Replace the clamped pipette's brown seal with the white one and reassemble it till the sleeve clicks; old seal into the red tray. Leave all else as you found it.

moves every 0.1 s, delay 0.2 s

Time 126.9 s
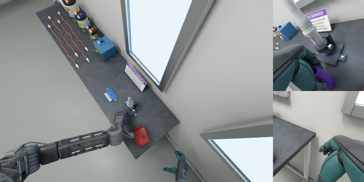C569 R547721228468591528565500576096t515488623i521606624m504606625r487607622e559620127 L474724285500600500500500400030t515476624i524432625m506431625r490459558e393643236

L499446500e487492505
L500446500e490493506
L500447502r500499499e494495508
L502447506e499496510
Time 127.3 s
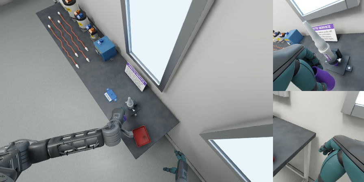C569 R547720228468591528565500576096t515488623i521606624m504606625r487607622e559620127 L474701285500600500500500400030t515476624i524432625m506431625r490458557e387639238

L504449508e504499513
L506450513
L508453518
L512460524
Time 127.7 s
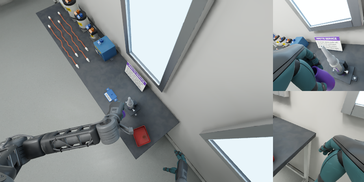C569 R547721228468591528565500576096t515488623i521606624m504606625r487607622e559620127 L476676289500600500500500400030t515476624i524431625m506431625r490457556e387638244

L515470531
L519484540
L519493539e525501525
L512498524
